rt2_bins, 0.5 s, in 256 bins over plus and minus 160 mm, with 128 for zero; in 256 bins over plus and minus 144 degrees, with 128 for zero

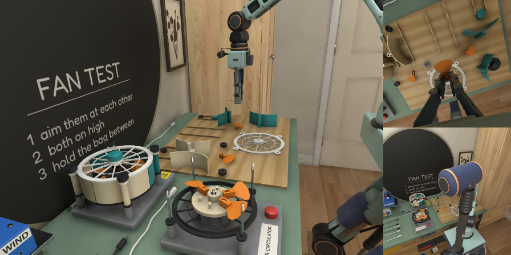R 499 -220 185, 1 0 -100, -9 -100 0, 13. Base. Camera 321 748 442, 35 -87 -36, -94 -35 -6

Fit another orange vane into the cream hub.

0 127 223 142 128 128 135 255 128 128 128
